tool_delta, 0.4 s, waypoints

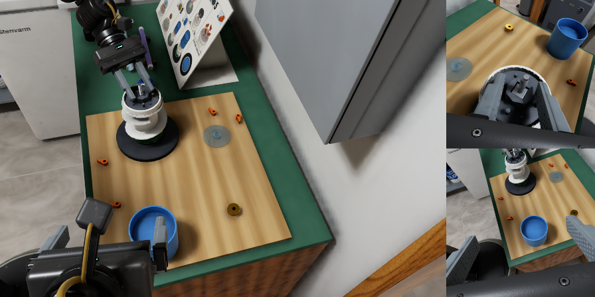R -112 447 184, -7 65 76, 99 -3 12, 110. L -158 648 623, 51 54 -67, -79 0 -61, 39. Camera 837, 5 81 58, 100 -6 0

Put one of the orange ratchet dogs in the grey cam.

R500500500 L515501491500499500500
